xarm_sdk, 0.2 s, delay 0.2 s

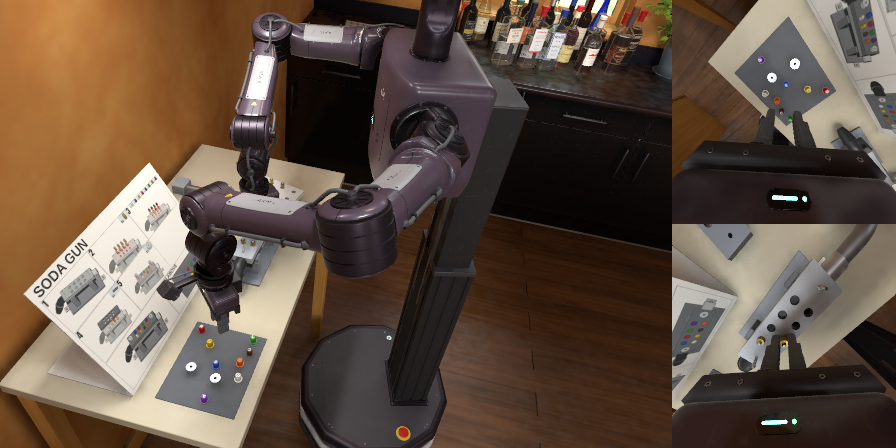R 401 1 965, 0 0 -100, -87 -49 0, 11. L 446 321 1016, 0 0 -100, 49 -87 0, 25. Base. Camera 314 929 1812, -9 -75 -66, -100 5 9
right.set_servo_cartesian([401.1, 0.8, 965.4, 179.8, 0.0, -60.7])
right.set_gripper_position(83)
left.set_servo_cartesian([445.7, 321.3, 1016.5, 180.0, -0.1, 29.3])
left.set_gripper_position(194)
base.move(0.0, 0.0, 0.0)

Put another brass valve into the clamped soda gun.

right.set_servo_cartesian([401.2, 1.1, 955.0, 179.8, 0.0, -60.7])
right.set_gripper_position(201)
left.set_servo_cartesian([445.7, 321.0, 1016.5, 180.0, -0.1, 29.3])
